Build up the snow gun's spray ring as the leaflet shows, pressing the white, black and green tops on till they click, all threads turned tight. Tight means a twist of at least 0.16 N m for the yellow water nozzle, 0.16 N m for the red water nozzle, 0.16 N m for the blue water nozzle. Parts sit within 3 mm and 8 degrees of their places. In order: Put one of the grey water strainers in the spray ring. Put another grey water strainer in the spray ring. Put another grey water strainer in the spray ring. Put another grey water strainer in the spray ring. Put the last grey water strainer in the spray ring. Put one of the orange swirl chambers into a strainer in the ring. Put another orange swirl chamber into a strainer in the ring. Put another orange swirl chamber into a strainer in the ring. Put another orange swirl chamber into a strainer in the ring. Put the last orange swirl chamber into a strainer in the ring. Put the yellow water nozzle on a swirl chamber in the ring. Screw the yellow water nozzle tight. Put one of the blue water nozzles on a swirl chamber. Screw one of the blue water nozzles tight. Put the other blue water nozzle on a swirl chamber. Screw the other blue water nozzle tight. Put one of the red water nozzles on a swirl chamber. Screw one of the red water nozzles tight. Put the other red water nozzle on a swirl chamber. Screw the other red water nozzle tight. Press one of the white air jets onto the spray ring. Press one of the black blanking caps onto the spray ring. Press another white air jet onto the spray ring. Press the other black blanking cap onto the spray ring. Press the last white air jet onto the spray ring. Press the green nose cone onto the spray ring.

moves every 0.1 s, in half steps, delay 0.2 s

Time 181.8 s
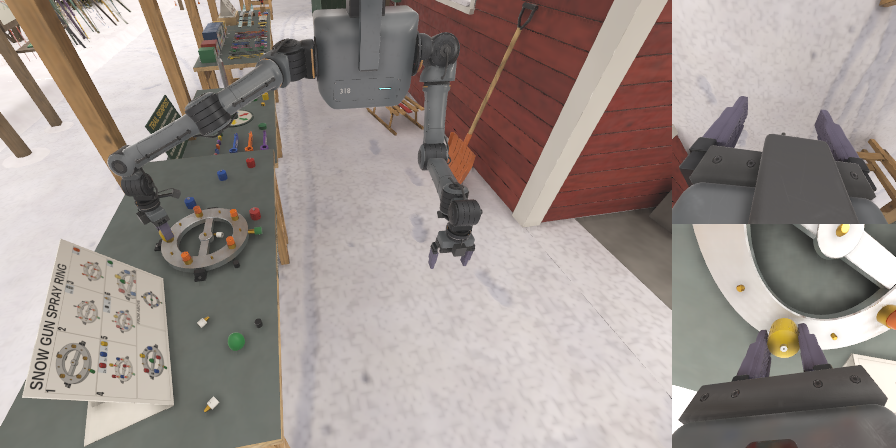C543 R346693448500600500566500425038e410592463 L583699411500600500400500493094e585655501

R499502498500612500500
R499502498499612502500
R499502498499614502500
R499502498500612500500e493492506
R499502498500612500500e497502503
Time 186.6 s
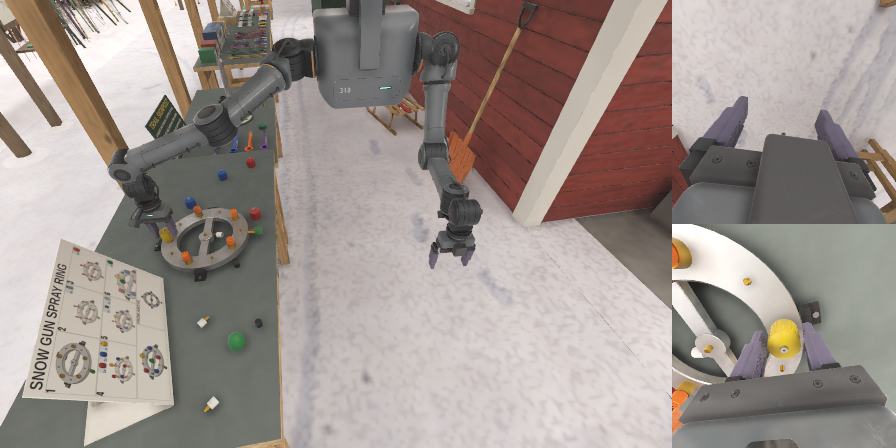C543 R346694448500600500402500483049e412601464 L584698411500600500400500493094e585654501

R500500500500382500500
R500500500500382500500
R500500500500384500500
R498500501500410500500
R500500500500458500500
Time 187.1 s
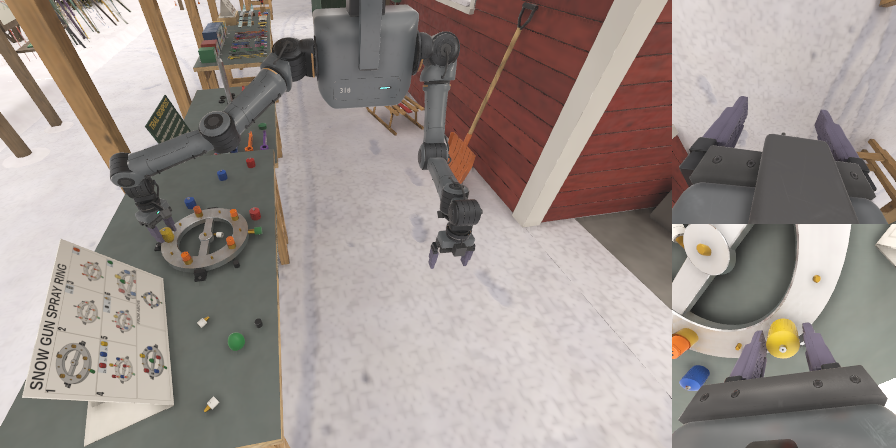C543 R346694448500600500473500404049e413607466 L584698411500600500400500493094e585654501

R500500500500490500500
R500500500
hold
R498500501500500500483
hold
R500500500
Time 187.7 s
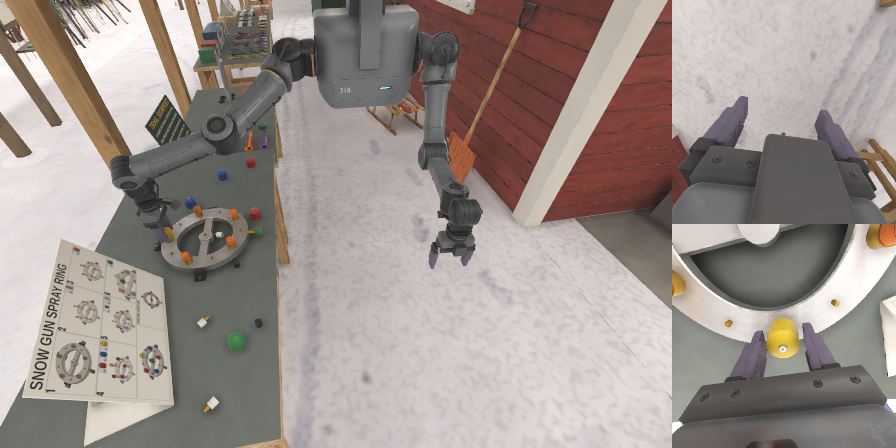C543 R346694448500600500514500401049e413609467 L584698411500600500400500493094e585654501

hold
hold
hold
R500500500500528500500e500490494
R500500500500576500494e499472488
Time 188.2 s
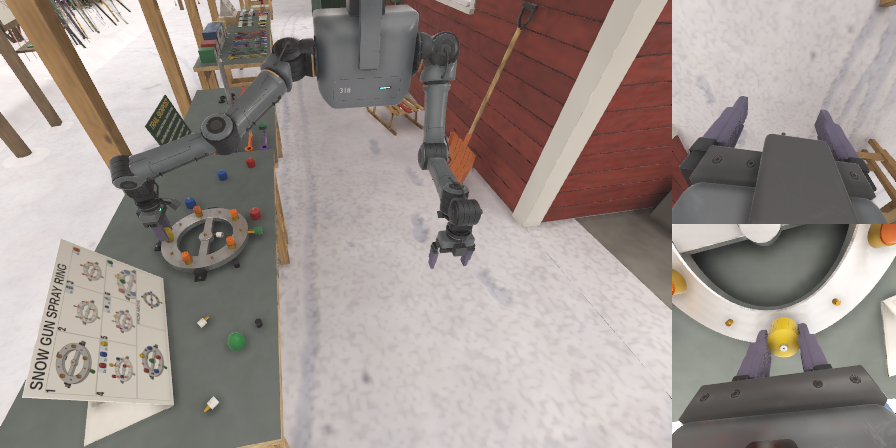C543 R345694448500600500514500401038e413609467 L583699411500600500400500493094e585654501

R501500498500606500500
R501500498500616500500
R501500498500618500500
R501500498500618500500
R501500498500618500500
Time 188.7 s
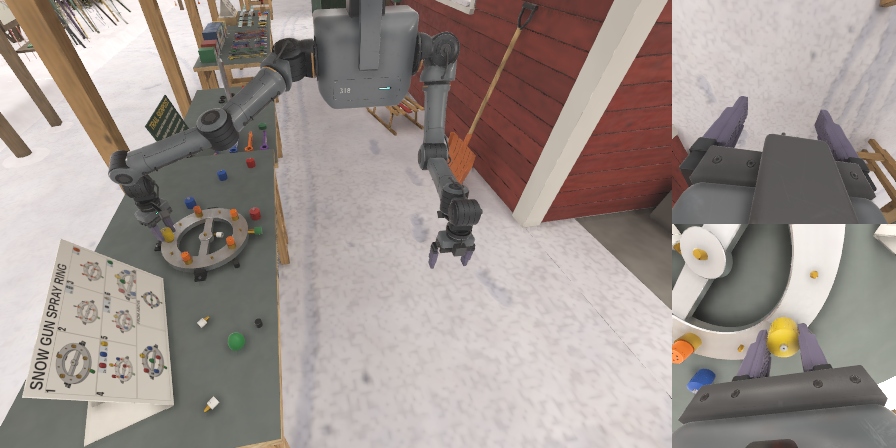C543 R345694448500600500446500416038e412604465 L584699411500600500400500493094e585655501

R501500496500618500500e494468495
R499500496498618501500
R499500496499618502500
R499500496499618502500
R499500496499618502500
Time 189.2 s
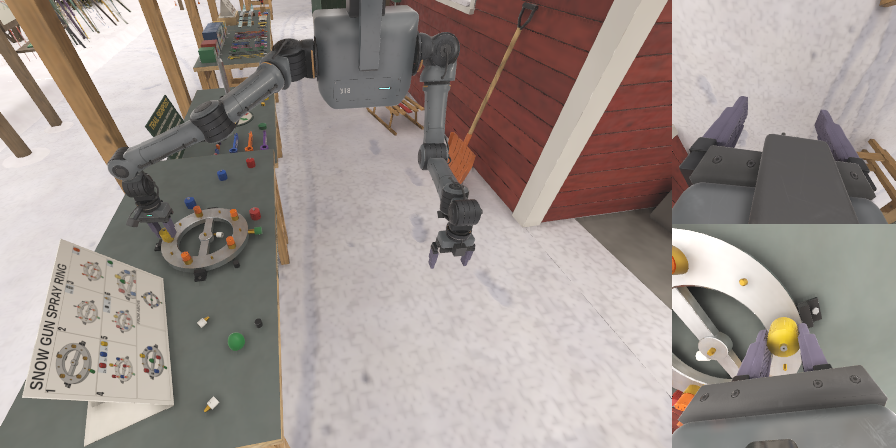C543 R346694449500600500401500512038e411597464 L584699411500600500400500493094e585655501

R497500497501618502500
R497500497501618502500
R497500497501618502500
R497500497501618502500
R498500499501620502500
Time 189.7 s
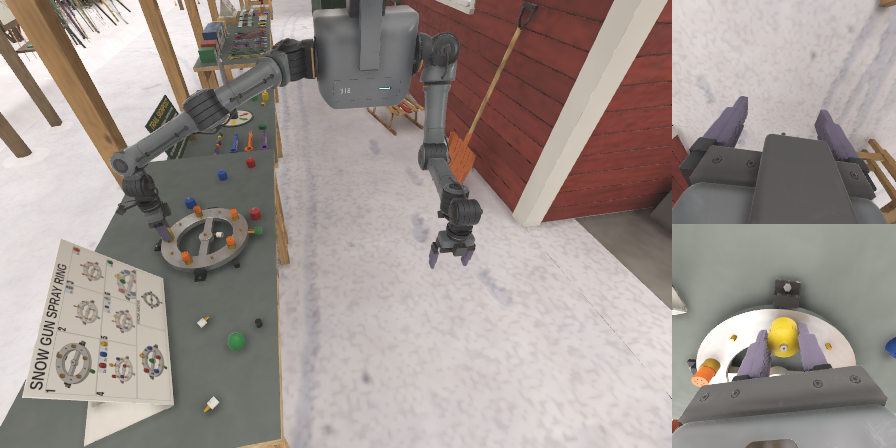C543 R346694448500600500478500598038e408586464 L584699411500600500400500493094e585655501

R498500499501618502500
R498500499501618502500
R498500501500618500500e486482510
R498500501498590501500
R498500501500542500500
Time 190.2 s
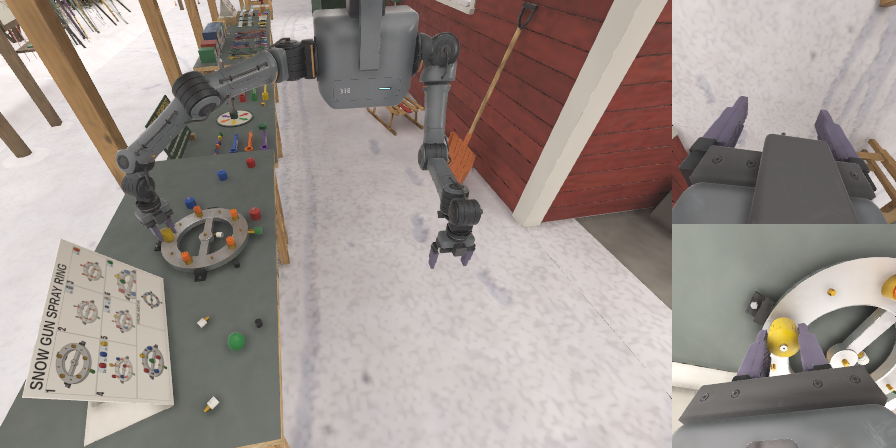C543 R346694448500600500572500570038e404579466 L584699411500600500400500493094e585655501

R498500501500512500500
hold
hold
hold
R500500500500498500511
